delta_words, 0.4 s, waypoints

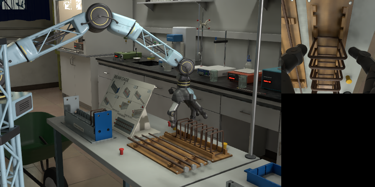R 205 526 1649, 0 100 0, 83 0 56, 89, tips 0 -58 176, 30 125 157, 0 55 178, -30 124 157. Base. Camera 621, 0 23 97, 100 0 0

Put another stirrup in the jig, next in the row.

R right 0 tipaway 0 close 13t500508500i500501500m500492500r500500500 B500500500
